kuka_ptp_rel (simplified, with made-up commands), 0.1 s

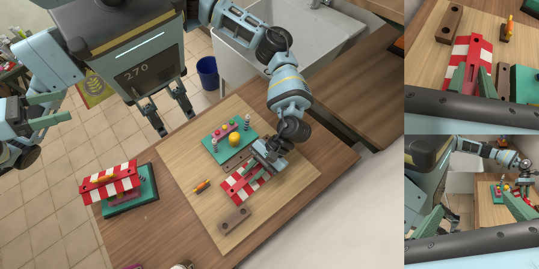R joints 44 58 25 130 -38 90 -39, 267 -258 351, -5 92 -38, 96 14 22, 110. L joints 91 29 -77 65 -64 57 -64, 620 74 48, 7 -76 -65, -100 -9 0, 24. Torso joints 452. Base. Camera 710 -67 682, -44 14 -89, 53 84 -13

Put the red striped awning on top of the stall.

L: PTP_REL {A1 0.42, A2 0.21, A3 0.04, A4 0.46, A5 -0.01, A6 0.20, A7 0.54}
L: GRIP(18.0)
